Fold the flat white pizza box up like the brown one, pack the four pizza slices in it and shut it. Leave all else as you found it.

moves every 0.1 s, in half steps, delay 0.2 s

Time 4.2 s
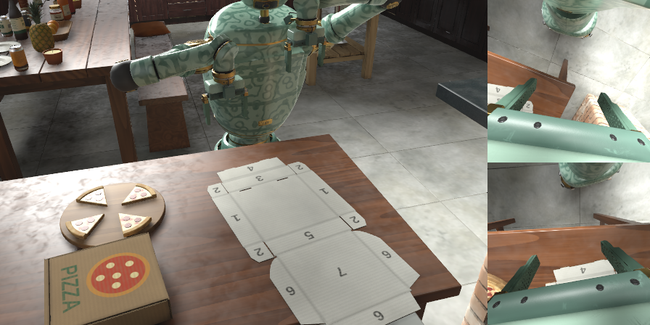C533 R483658556500600499592500538110e412618553 L547633597499600499592501539110e617580619

hold
R500494502 L500494502e498486510
R500480504e496470510 L498480504e491460526
R498464504498500500500e494448518 L498464506498500500500e487442536
R498450504e494438520 L498452506e485434538
R500444504e496436518 L500444504e483434536
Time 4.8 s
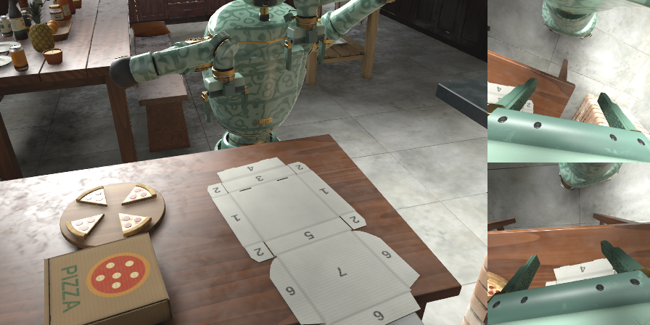C533 R483654556500600499593501538110e412612555 L547629598499600499592501539110e615572624

R500446500e498440518 L500446500e485440532
R500456500e498450514 L500458500e487450522
R502460500e498450514 L500460500e490452520
R502460500e498450514 L502458500e490454518
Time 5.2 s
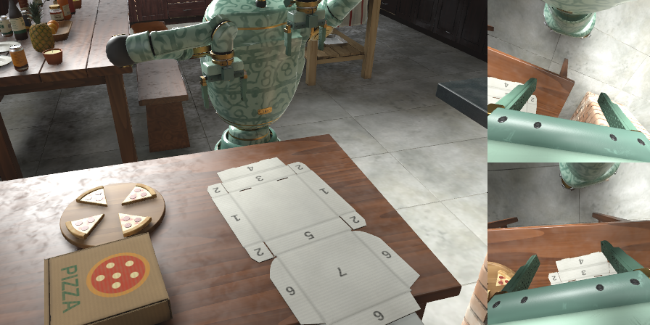C533 R483642557500600498593501538110e411599559 L547617598499600499592501539110e612559631

R500460500e498452514 L502460500e490456516
R500468500e498456512 L500470498e492458512
R502484500502500500500e500468508 L500484498e494468506
Re500486504 L502496498e496486502
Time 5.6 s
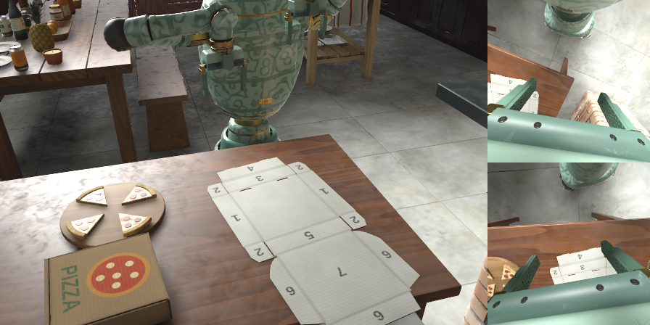C533 R483634556500600498593501538110e411588561 L547609597499600499592501539110e610549635

R500500498 L502500498502500500500
hold
hold
hold
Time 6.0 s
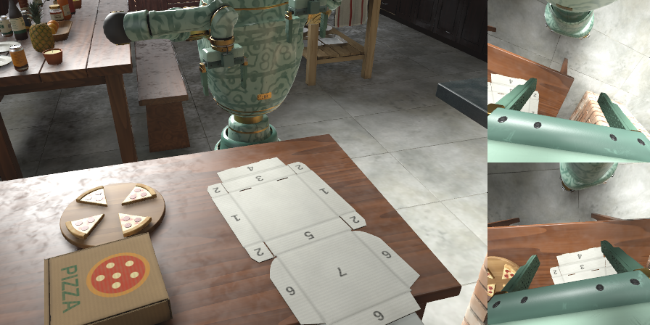C533 R483634556500600500593501538110e411586562 L547609597499600500592501539110e609547635

B501499500
B503497500
B506493500
B509489500
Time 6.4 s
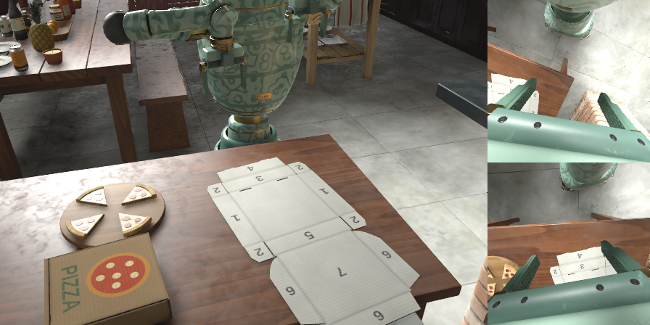C533 R483634555500600499593501538110e411586561 L547609596499600499592501539110e609547634

R498500500 B512486501
L498500500 B514484501
B517481501
B519478501
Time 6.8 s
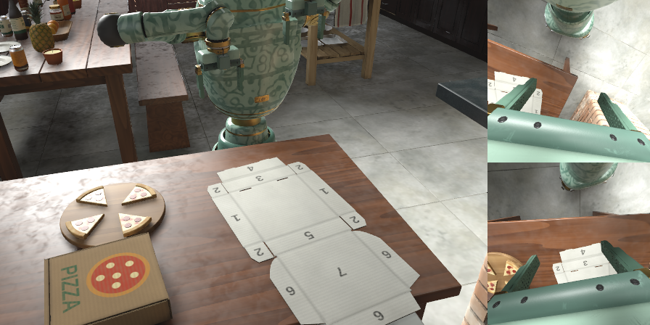C533 R480634548500600499592501538110e408586554 L544609589499600499592501539110e606547627

B521475501
B523473501
B524472501
B525471501
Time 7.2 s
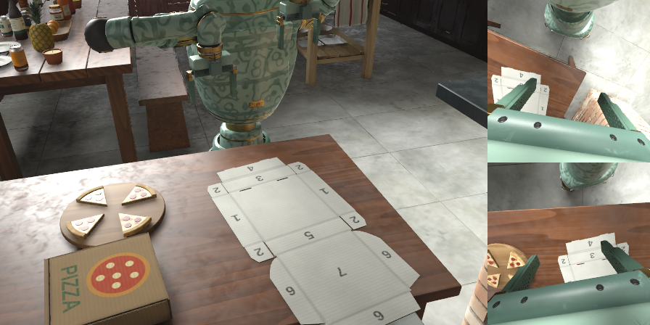C533 R473634534500600499592501538110e402586541 L536609575499600499592501539110e599547615

B526470501
B526470501
B526471501
B525471501
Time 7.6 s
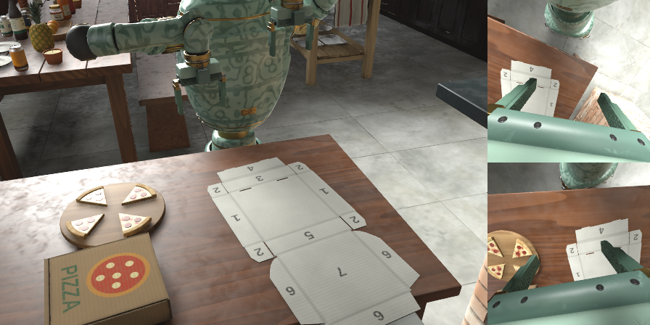C533 R465634518500600499592501539110e394586525 L529609559499600500592501539110e592547600

B524472501
B523474501
B521476501
B519478501
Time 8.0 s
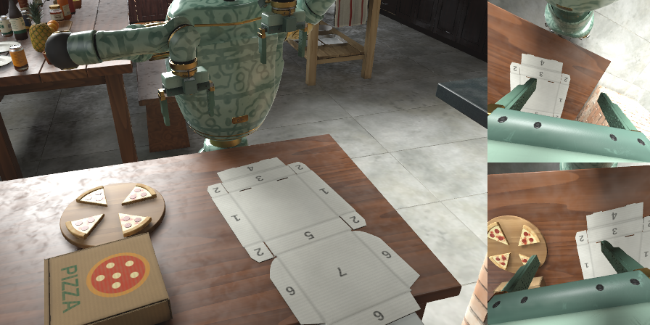C533 R459634505500600499592500539110e387586510 L523609546500600500592501540110e585547585

B517481501
B514483501
B511486500
B509490500
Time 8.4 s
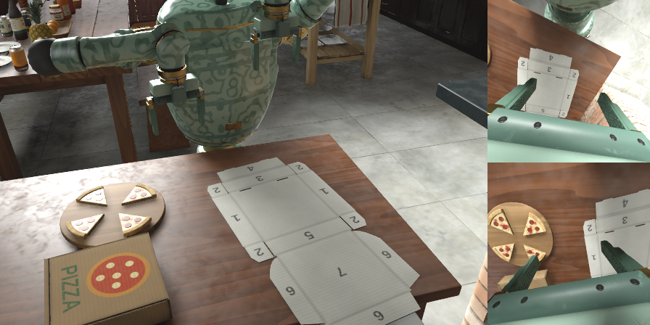C533 R454634493500600499592501539110e383586499 L518609535499600500592501540110e580547575

B506493500
hold
hold
hold
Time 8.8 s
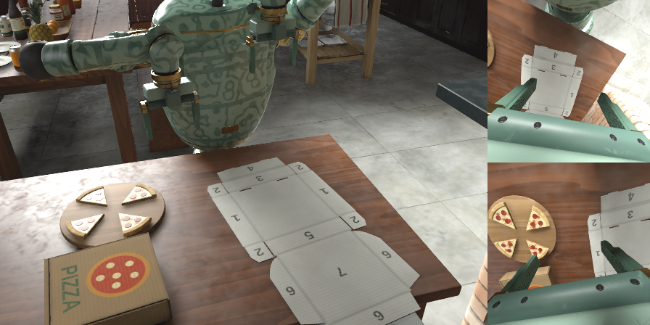C533 R453634490500600499592500539110e381586495 L516609532500600500592501540110e578547571

hold
hold
hold
hold
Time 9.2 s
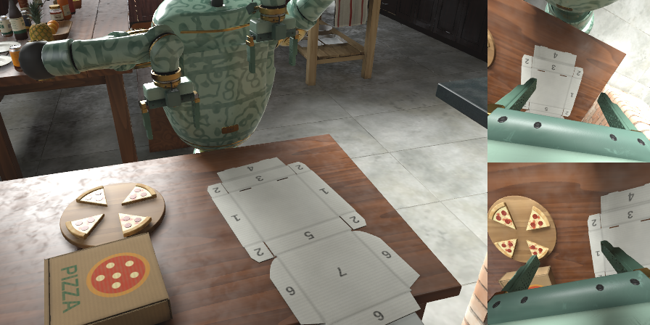C533 R453634491500600499592501539110e381586495 L516609532499600500592501540110e578547571

R517508483496500498460 L515516479496500498460
R533518463492500494460 L530532453490500498460
R544524450488500494460 L540542435486500497460
R550524444486502491487 L545548430484500495485
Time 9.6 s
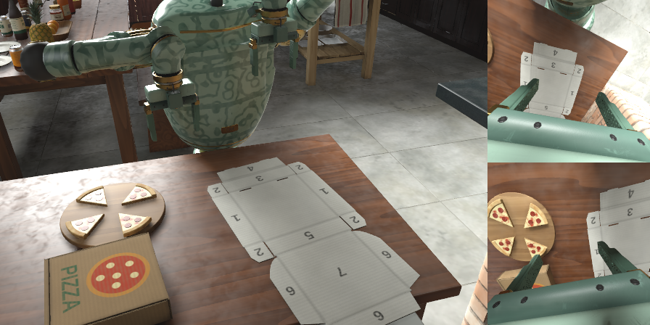C533 R456636487502600497592500539070e383588494 L519612527500600496592501540072e579550569

R552524444484502489500 L545548428484500493500
R552526442484500489500 L545548426482498495500
R552526440484500489500 L545550426482500495500
R552524440484500491500 L547550426482500495500
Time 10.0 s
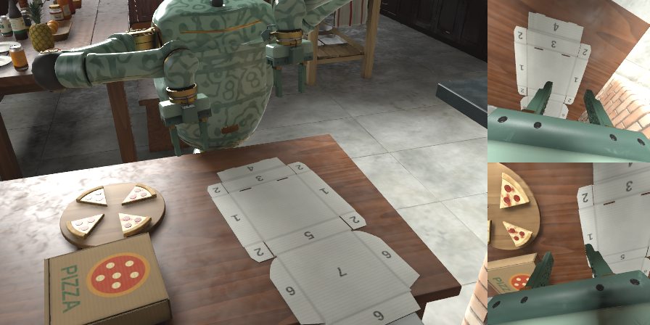C533 R468642474508599486592498539057e391592489 L529623511504599485591503540057e584559564

R552524442484502491500 L547548426482500495500
R552526442484502489500 L547548426482500495500
R552526440484500489500 L545550426484498495500
R552524440484500489500 L545550426482498493500
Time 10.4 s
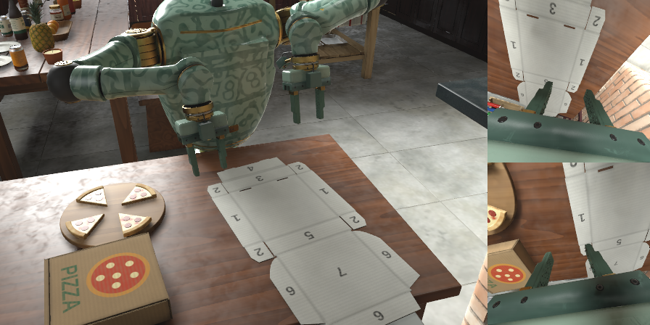C533 R479648461513596476592497538057e400598485 L540634494507596473592505540057e587570559

R552524442484500489500 L545548426482500493500
R552524442484500489500 L545546426482500495500
R552524442484502489500 L547548426482500495500
R552524442484502491500 L547548426482500495500
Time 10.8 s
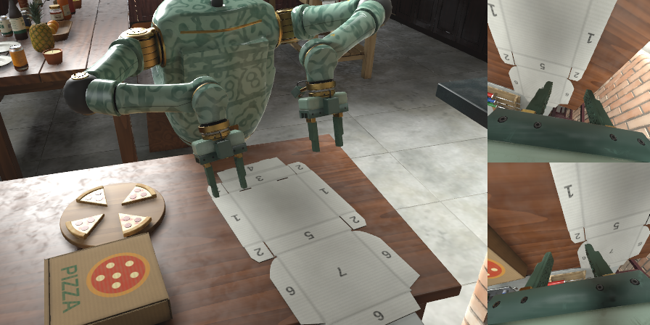C533 R491654448520592466592494539057e409604483 L550645477511592462591506540057e588581554

R552524442484500491500 L545546426482500495500
R552524440484500489500 L545546426482500495500
R550528440486500489500 L543546426482500495500
R548532440488500492500 L541548427484500495500
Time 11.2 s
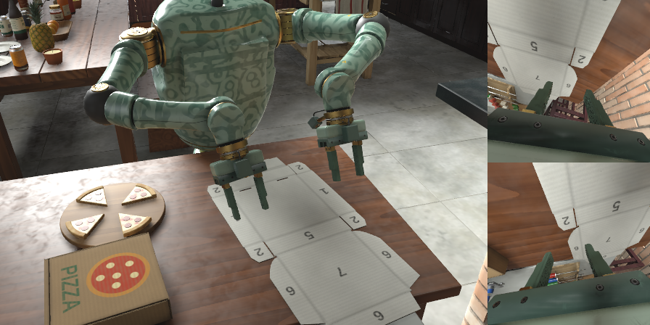C533 R502660434525586456592493539057e419611482 L560657461514586451591508540057e586593550

R542540438490502494500 L537554429488500498500
R534550437 L533556431
R526548445496500498500 L524548443496500498500
R518538459 L518536457
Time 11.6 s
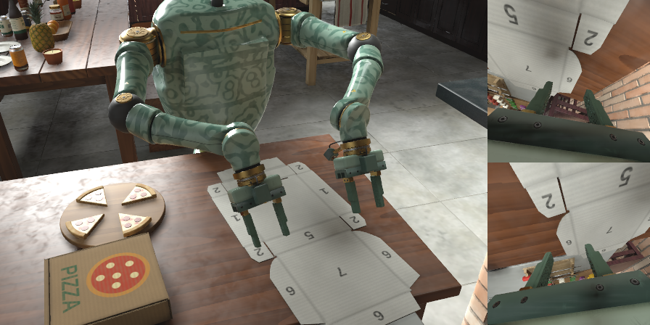C533 R512669421528583451592492539057e433617484 L569669445515582445592509539057e578606543

R509520478 L509516476
L502502492
hold
hold
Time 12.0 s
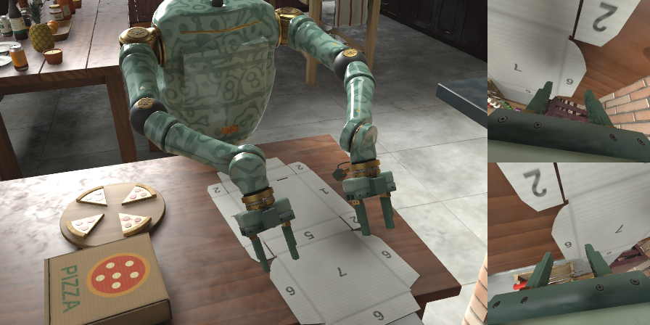C533 R514674415529582450592491539057e440620486 L571674439516582445592508539057e571612539

L498498500
hold
L498496502
R500496500
hold
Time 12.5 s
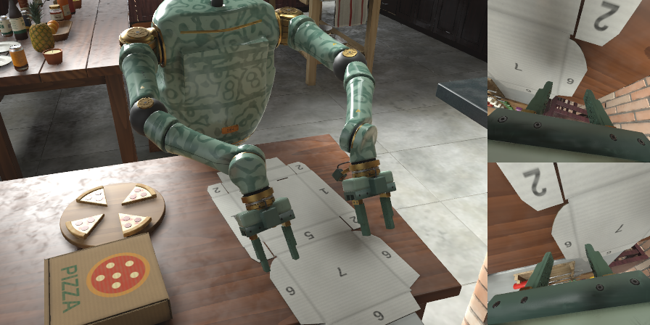C533 R514674415529582450592491539057e440620486 L571674439516582445592508539057e571612539

hold
hold
R498522498 L500520502
R498544496498500500500 L502542504
R500548498 L502546502498500500500
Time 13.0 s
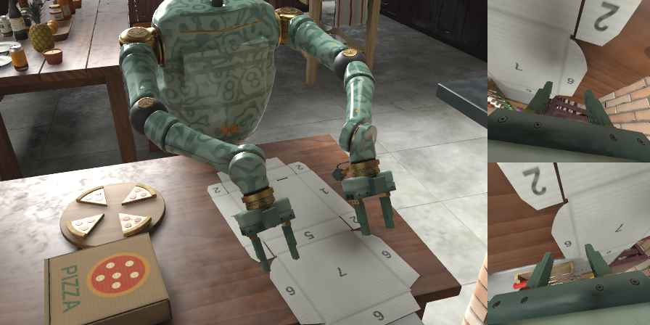C533 R514674415529582450592491539057e441621486 L571674439516581444592508539057e570613539

R502536500 L498536500
R500520502500500498500 L498518502
hold
hold
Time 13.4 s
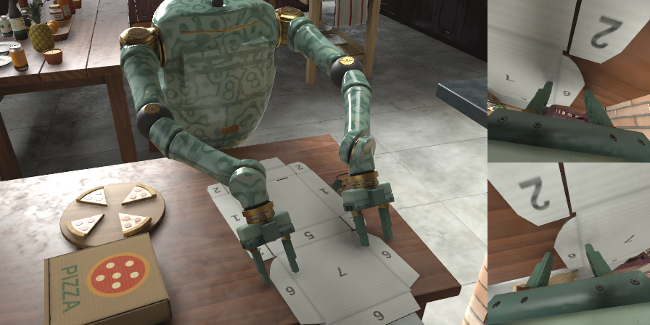C533 R514683414529581449592492539057e443624488 L571683439516581444591509539057e568617539

R508506506 L490504496e490496494
R518504509 L482502493
R524504513 L476502491
R522504511502500498500 L480502491
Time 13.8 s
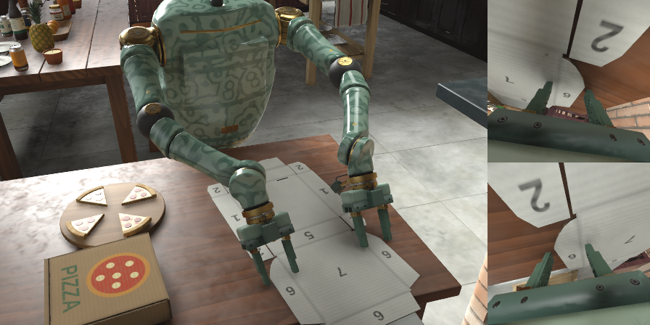C533 R515683414529581449592493539059e445624488 L570683439517581444591508540058e567617538

R518502511500498504500 L484500493504500494500
R518500511498498512500 L484496493506502488500
R520498511496498512506 L484494495507502486500
R518496511496496510500 L484496495504502490500
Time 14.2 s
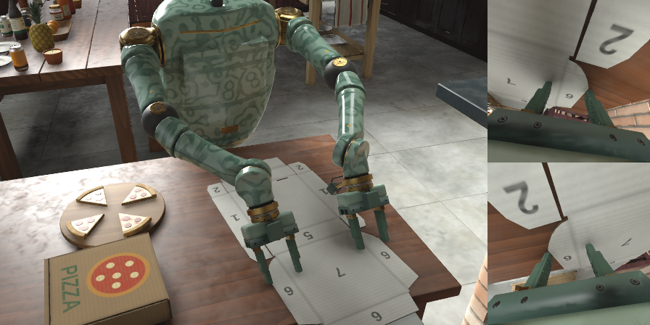C533 R516683415522582447592500538061e449624489 L569683438523582447591501541059e562617536

R514500509502496498500 L486500497500504502500
R508502506506496488500e486498493 L492502500496504512500
R500502504504498488500e476498491 L500502504494502512500
R492500500502498490500 L508502506496502508500
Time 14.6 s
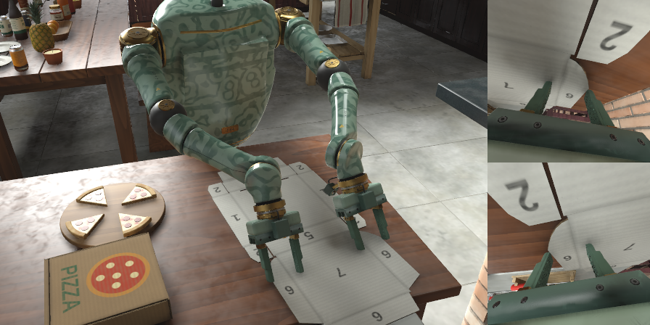C533 R516683415520582446592503539060e449623489 L569683438525582448592497540059e561617536

R492502500504500490500 L508502506496502510500
R496502500506500488500 L504504504495500514500
R506502504504500492500 L494502500
R512504506502500496500 L488502496
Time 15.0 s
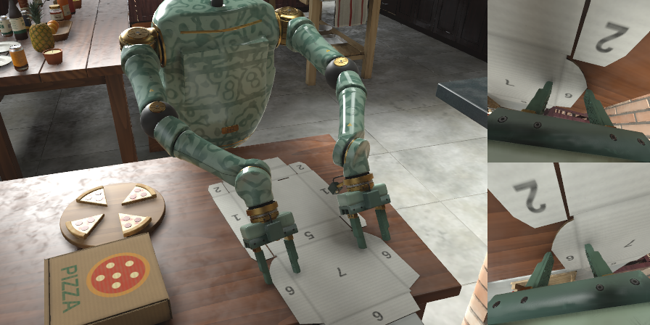C533 R515683415527581448592494539057e445624488 L570683439518581445592506539057e567617538

R516504509 L484502493
R518504509502500500500 L484502493500500500500
R520502509498500508500 L484498493502500492500
R520498511493498516500 L484494493507502484500
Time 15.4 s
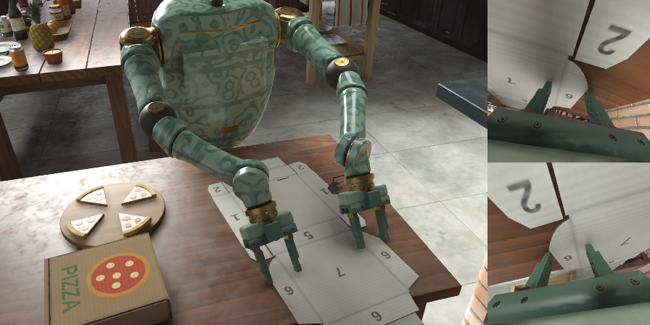C533 R516683415528581449592493539059e446624488 L569683438518581445591507540059e565617538

R518494511491496518507 L482492493509502480500
R518494511493496518500 L480492493509502480500
R520494511495496514500 L478492493507504486500
R520492513498496508500 L478490493504504492500
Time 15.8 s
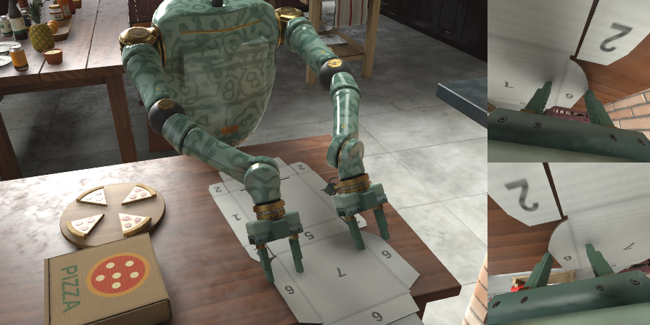C533 R516682415516581443592508538060e453622490 L569682438530581450591492541059e556617534

R522486513502496496500 L476486493498502504500
R523480515507496482500 L474480493491502518500
R525476515511496472500 L474478495487504528500
R527474515513496466500 L470478493485504533500e550478514
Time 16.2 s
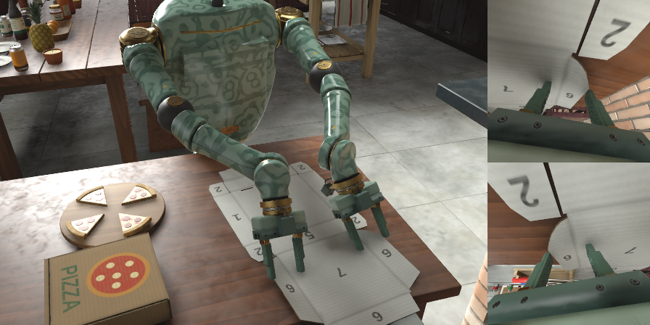C533 R517681415512581443592513538061e453621490 L569681438533581452590487541061e557616534

R525472515513496466500 L470476493487504534500
R527474517513498466500 L468482493487504532506
R535480519513498470500 L464488491489502530500
R539484517511498472500 L464492487489502528500
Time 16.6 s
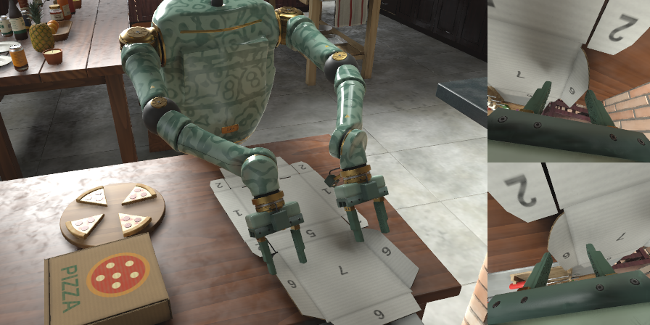C533 R518676416528581449592492538061e445621487 L567675437517581444591508540060e567612538

R531486515511498472500 L468492487489502528500
R529486515511498472500e488504498 L468492489487502528500
R527492515511498470500 L470498493487500528500
R526500511513500470500 L472506491487500532500
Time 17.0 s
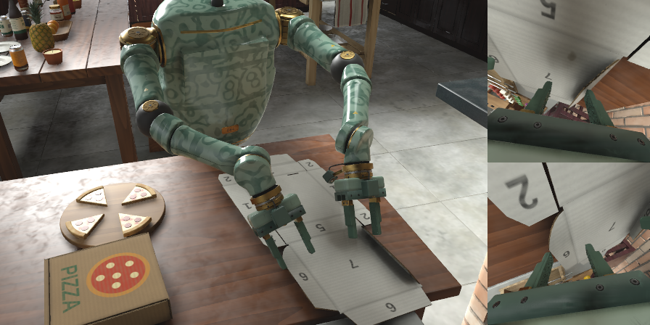C533 R525673419545578456588470537058e442622487 L561673434501578437588530538058e570614539

R518510507511500472500 L480510491487500530500
R516514507509500474500 L482514495489500524500
R510520506507500482500 L486520495491500518500
R510522506504500488500 L488522496496500512500
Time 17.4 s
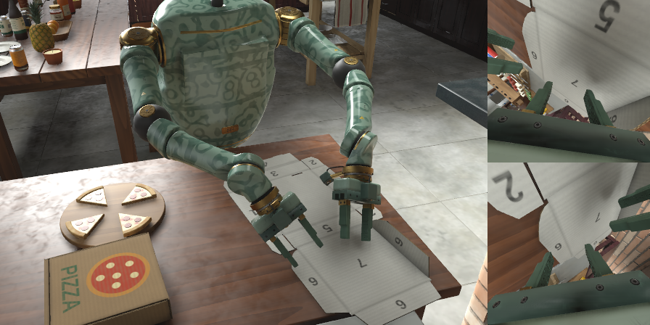C533 R530675421562569464578447534057e441627488 L555675432484569430578553534057e571620541

R506514504 L492516500
R502506502 L496506500
L496506502500502500500
hold
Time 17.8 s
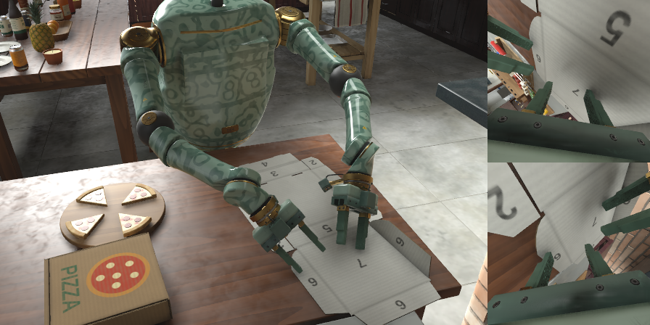C533 R532678422566567465575443533057e442630489 L554678432480567428575557533057e569623541

hold
R502504500
R498508500 L494508500
R486508493 L482508493
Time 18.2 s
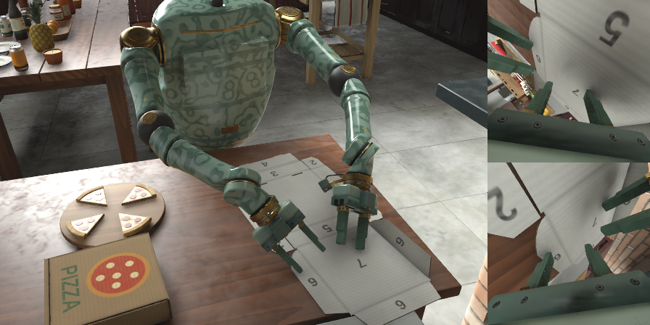C533 R532679422566567465575443533057e443630489 L554678432480567428576557532057e569624541

R471506485 L467506485
R461508480 L455506480500500502500
R459508478 L453506480
R463508481 L457506482
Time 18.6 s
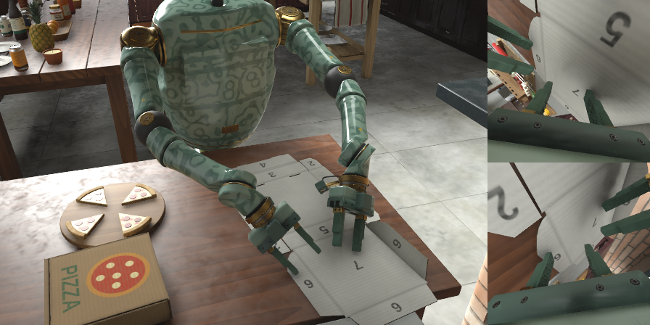C533 R527679419566566465575443533056e439630489 L549678429481567428576557532057e563624539

R467508483 L463502485
R478508489 L478480493502500498500
L496456502504500492500
L518444511506498490500e544450504
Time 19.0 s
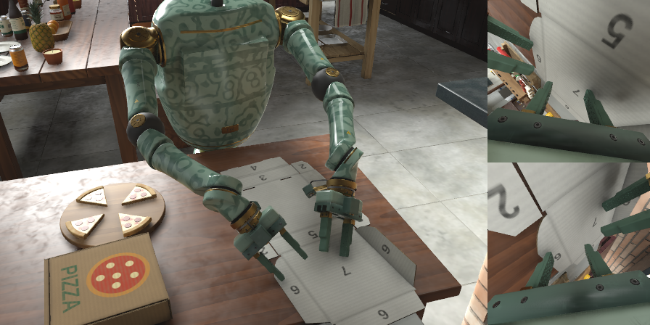C533 R521679416566566465575442533055e436631488 L542675426482568429577555533057e557623536

L525448515506498488500e542448506
L537466519507500484500
L553486526509500480500
L571500533511500476500
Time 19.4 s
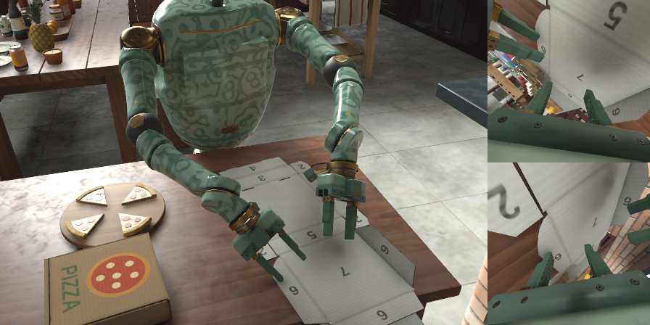C533 R521679416566566465575442533056e436631488 L548666429489572431581547536057e566613537

L581506535513500474500
L571508533511500478500
L553506524509500484500
L530502513504500490500
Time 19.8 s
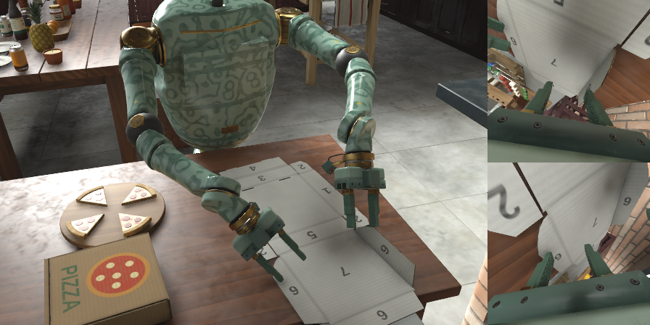C533 R521679416566566465575442533056e436631488 L564667437502578437588529539057e574610541

hold
hold
hold
hold
hold
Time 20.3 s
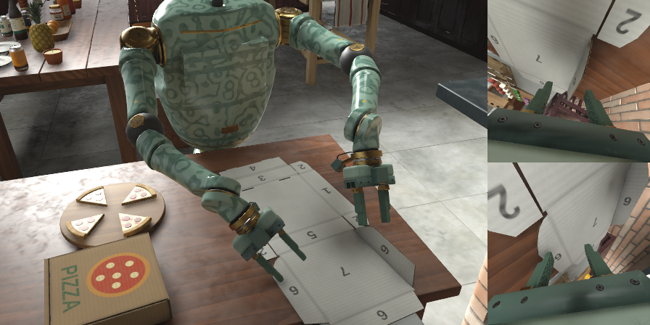C533 R521679416566566465575442533056e436631488 L568667438506579439589524539057e576609542

L500502498
hold
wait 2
R496508500 L500514498
L500526496500502500500
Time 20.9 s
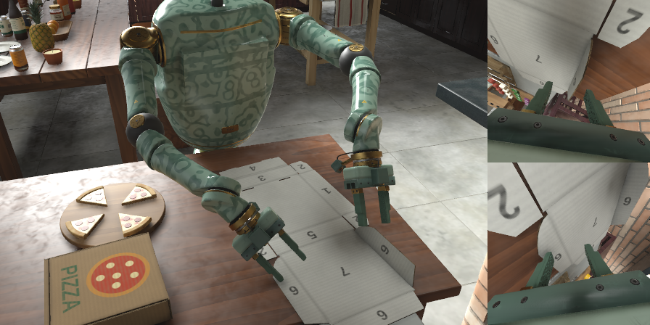C533 R521679416566566465575442533056e436631488 L568668438506579439589524539057e575609542

L492526494
L484520493
R496508500 L480510491500500504500
L478502491498500508500
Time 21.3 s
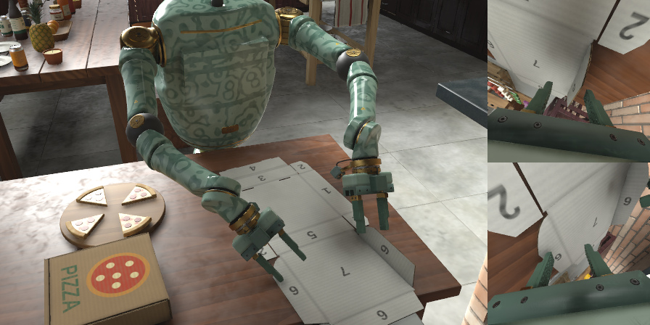C533 R521679416566566465575442533056e436631488 L566673437505579439589525539057e572613540

L478498491493500514500e498500500
L478498491491500520500e504504502
L476500489491500522500
L474508489489500524500
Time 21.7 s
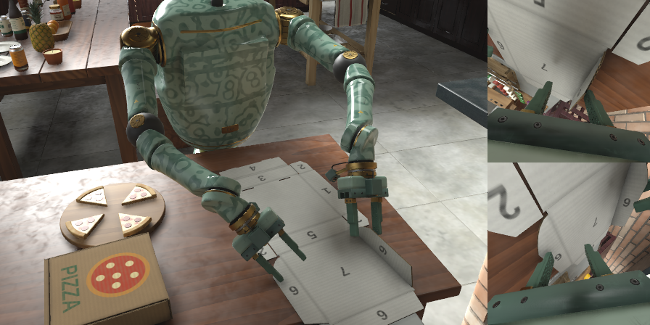C533 R521679416566566465575443533056e436631488 L562673435497577436586535538058e571614540

L476514491489502526500
L478520491489502526500
L480524493491500520500
L482528493496500512500
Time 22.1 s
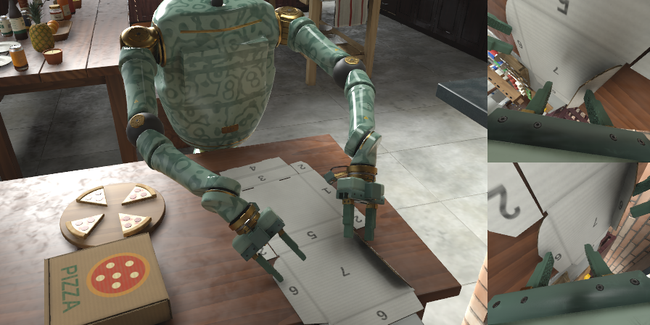C533 R520679416566566465575443533056e436631488 L557675433483568429577554533057e571620542

L486524495
R498506500502500502500 L490518498
R500496502498500510500
R500482502495500518500 L492514500
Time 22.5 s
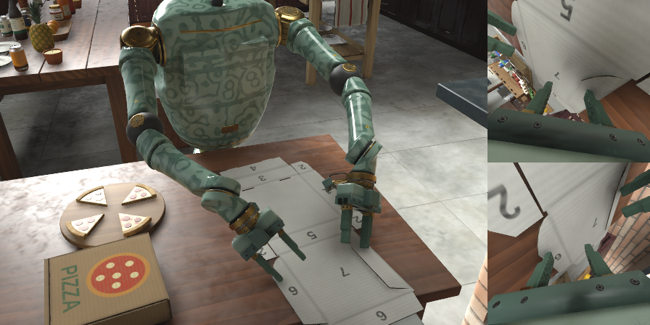C533 R520679416566567465575443533056e436631488 L556678432481567428576556533057e569623541

R500470502493500524500
R500470500489500526500
R494486498489498528500e512468490
R488504496489498530500
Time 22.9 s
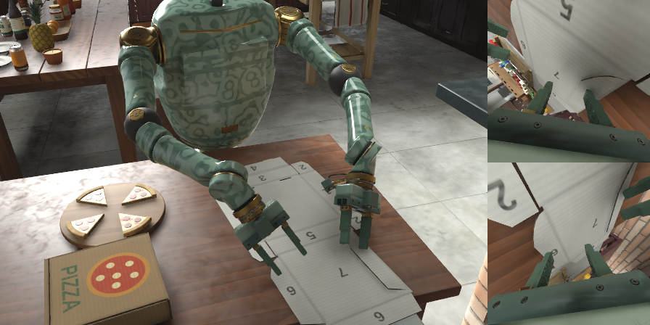C533 R520673416552575459585461537057e436625486 L556678432481567428576557532056e569623541

R486512493487500530500
R486514493489500528500
R488512494491500524500
R492508494491500520500
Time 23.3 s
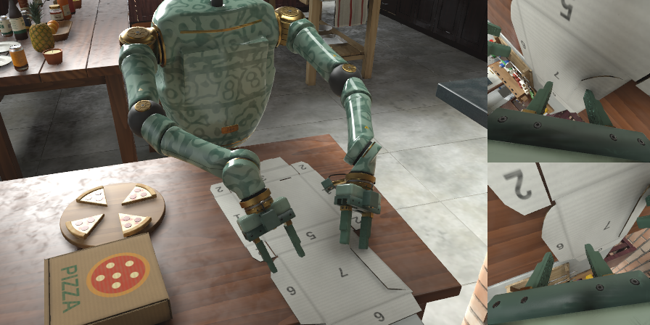C533 R517675415535580452590484540057e440621486 L556678432481567428576557532056e569623541

R496504498
R498502498500502504500
hold
R502500500500500500500
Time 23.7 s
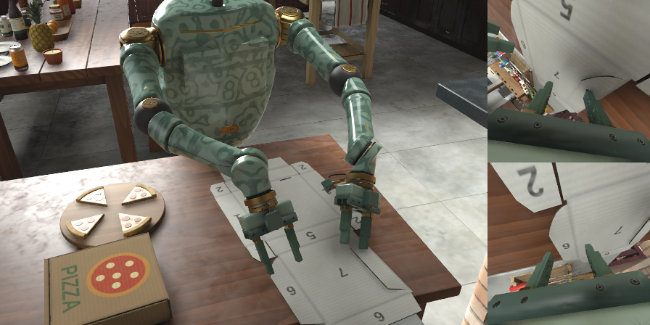C533 R516676415529581450592491539057e443621486 L556678432481567428576557532056e569623541

hold
hold
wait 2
R500504498
hold
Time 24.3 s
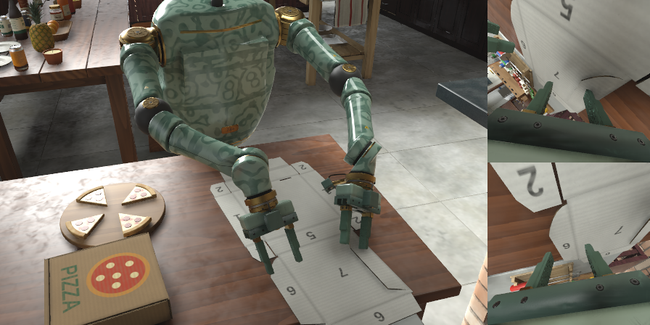C533 R516676415529581450592491539057e443620486 L556678432481567428576557532056e569623541

hold
R500502500
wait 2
R496518498500502500500 L496518502
R492534498 L496522502
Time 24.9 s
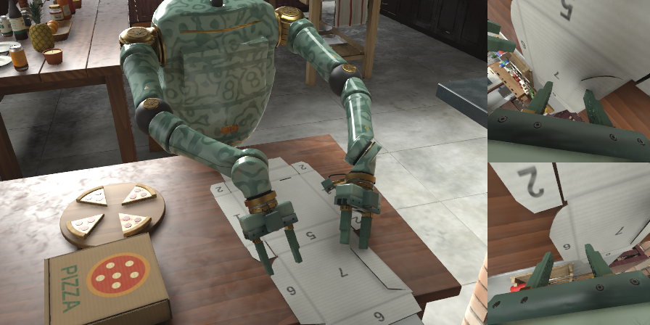C533 R516676415529581450592491539057e443621487 L556678432481567428576557532056e569623541

R494536498500502500500
R500530496
R512520502
R520508505
